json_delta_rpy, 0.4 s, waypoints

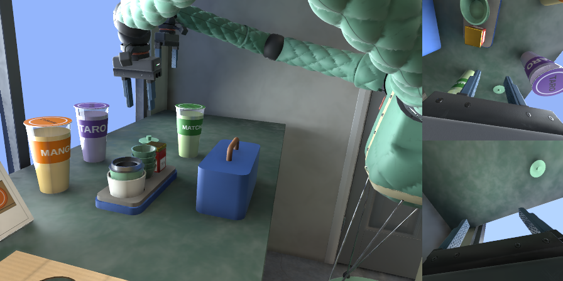R 939 -61 254, 0 0 -100, 0 100 0, 110. L 761 359 178, 3 -17 -99, 99 14 0, 52. Camera 285 1015 327, 36 -89 -29, -92 -40 6

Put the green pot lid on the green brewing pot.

{"right": {"position": {"x": 0.1, "y": -0.2, "z": 0.0}, "rotation": {"roll": 0.1, "pitch": -0.1, "yaw": 0.0}}, "left": {"position": {"x": 58.4, "y": -108.5, "z": -17.8}, "rotation": {"roll": -7.6, "pitch": -1.2, "yaw": 0.1}}}
